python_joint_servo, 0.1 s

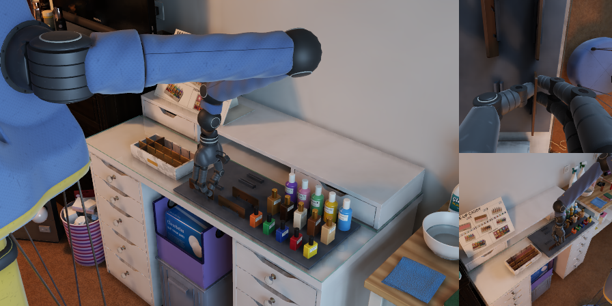R joints 86 37 -122 108 -58 -11 -11, 626 -197 57, -5 1 -100, -98 18 5, 0, tips 0 -11 176, 15 9 177, -15 9 178. Torso joints 828. Base. Camera -639 -1132 1136, 71 48 -51, 55 -83 -1
arm.servo_j([1.499, 0.638, -2.132, 1.883, -1.014, -0.183, -0.191])
arm.gripper.move(0.000)
arm.move_thumb(0.000, -0.011, 0.176)
arm.move_index(0.015, 0.009, 0.177)
arm.move_middle(-0.015, 0.009, 0.178)
torso.move(0.828)
base.move(0.000, 0.000, 0.000)

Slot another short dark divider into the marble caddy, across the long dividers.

arm.servo_j([1.521, 0.641, -2.124, 1.906, -1.038, -0.179, -0.179])
arm.move_thumb(0.000, 0.011, 0.164)
arm.move_index(0.015, -0.006, 0.170)
arm.move_middle(-0.015, -0.009, 0.169)
